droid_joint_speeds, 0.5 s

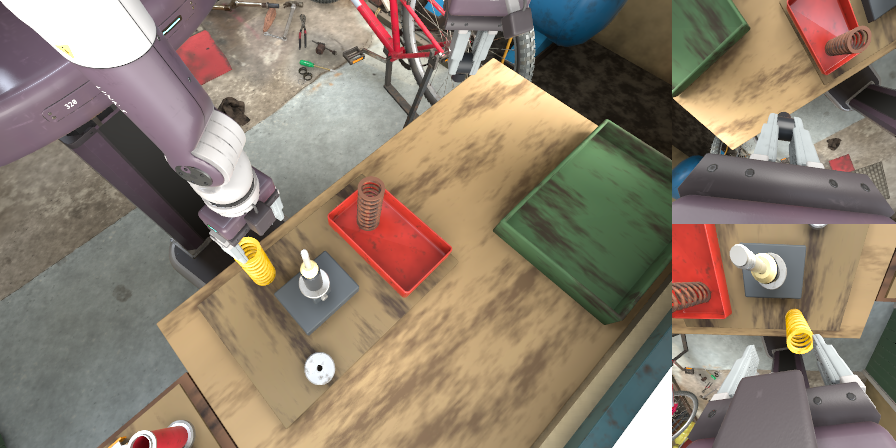R joints -23 30 42 95 1 12 22, 370 -57 188, 0 0 -100, 0 -100 0, 78. L joints 17 36 23 79 0 43 105, 495 322 297, -1 0 -100, -85 -53 1, 20. Torso joints 874. Base. Camera 620 -158 721, -27 31 -91, 81 59 -4

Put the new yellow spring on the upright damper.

[0.10, -0.05, 0.07, 0.10, -0.01, -0.12, -0.09, 0.17, 0.00, 0.00, 0.00, 0.00, 0.00, 0.00, 0.00, 1.00, 0.000, 0.000, 0.000, 0.000]
